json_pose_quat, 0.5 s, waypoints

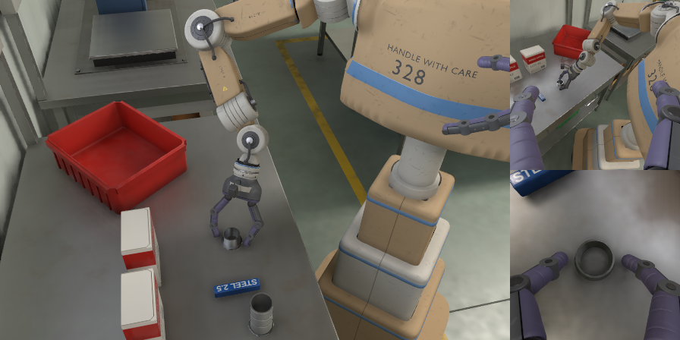R 396 -305 18, 56 11 -82, 19 -98 0, 62, tips 0 -40 146, 0 39 147. L 298 70 494, -12 -90 -42, -97 2 25, 126, tips 0 75 146, 0 -74 147. Camera 939 106 860, -62 -40 -68, -54 84 0
{"right": {"position": [0.396, -0.305, 0.018], "rotation": [0.029, -0.949, -0.092, -0.299], "gripper": 0.062, "thumb": [0.000, -0.040, 0.146], "index": [0.000, 0.039, 0.147]}, "left": {"position": [0.298, 0.070, 0.494], "rotation": [0.451, 0.635, -0.552, 0.296], "gripper": 0.126, "thumb": [0.000, 0.075, 0.146], "index": [0.000, -0.074, 0.147]}}

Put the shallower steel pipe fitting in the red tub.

{"right": {"gripper": 0.047, "thumb": [0.000, -0.031, 0.146], "index": [0.000, 0.031, 0.147]}}
